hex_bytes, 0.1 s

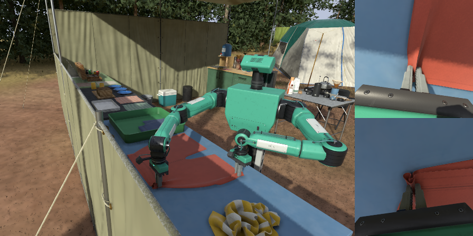R -70 654 865, 1 100 -2, -51 2 86, 7. L 338 655 968, 1 100 0, -50 1 86, 7. Base. Camera 670, 1 34 94, 100 -3 0

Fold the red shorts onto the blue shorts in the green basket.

7FB80C7FA800800800EF4801808800800800800EEE800800800
